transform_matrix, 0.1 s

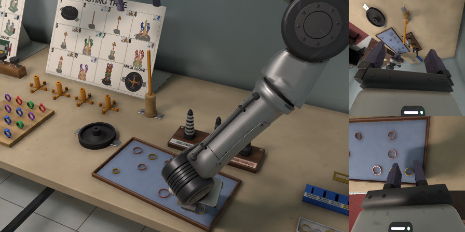R -97 -291 52, 59 -1 -81, -3 -100 0, 31. L 279 13 319, -20 -18 -96, 67 -74 0, 94. Base. Camera -669 -430 670, 77 27 -57, 34 -94 0
right matrix: 0.808 -0.025 0.588 -0.097 -0.021 -1.000 -0.014 -0.291 0.588 -0.002 -0.809 0.052; gripper: 0.031
left matrix: 0.713 0.672 -0.199 0.279 0.648 -0.740 -0.180 0.013 -0.269 -0.001 -0.963 0.319; gripper: 0.094
base: 0.000 0.000 0.000

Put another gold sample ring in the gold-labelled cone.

right matrix: 0.808 -0.025 0.588 -0.097 -0.021 -1.000 -0.014 -0.291 0.588 -0.001 -0.809 0.046
